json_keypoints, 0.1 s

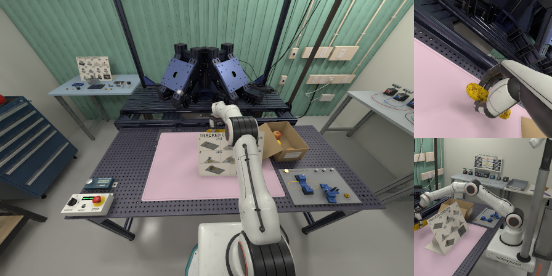R 858 83 98, -13 1 -99, 99 0 -13, 42, tips 22 34 176, 33 97 177, 9 98 178, -15 60 80, -31 59 72. Base. Camera 25 155 848, 71 -2 -71, -3 -100 0
{"arm": {"points": [873.6, 81.6, 217.4, 827.7, 83.4, 102.3, 888.9, 83.1, 94.4], "thumb": [21.8, 34.3, 176.3], "index": [32.9, 97.1, 177.5], "middle": [8.8, 97.6, 178.1], "ring": [-14.5, 60.0, 79.8], "little": [-31.1, 59.2, 72.4]}, "base": [0.0, 0.0, 0.000]}

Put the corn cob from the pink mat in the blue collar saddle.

{"arm": {"points": [866.3, 79.7, 262.7, 831.5, 80.7, 145.4, 878.4, 81.2, 141.0], "thumb": [24.2, 66.3, 167.1], "index": [31.3, 82.2, 173.8], "middle": [8.1, 80.4, 171.9], "ring": [-14.8, 60.4, 79.4], "little": [-30.4, 59.1, 72.4]}, "base": [0.0, 0.1, 0.001]}
